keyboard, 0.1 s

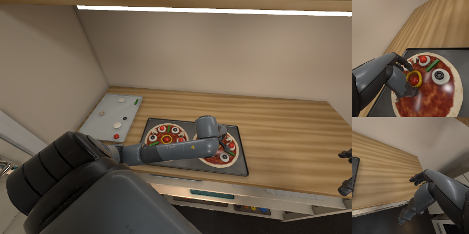R 446 358 128, 0 100 0, 71 0 71, 96, tips 17 -13 122, 29 106 123, 6 107 125, -18 107 121. L 191 556 344, 1 100 0, -70 1 -71, 31, tips 16 -13 124, 26 -77 125, 6 -45 66, -13 -42 58. Base. Head 38 48. Camera 1451, 0 74 67, 100 0 0

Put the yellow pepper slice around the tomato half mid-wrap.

L> f3 x15
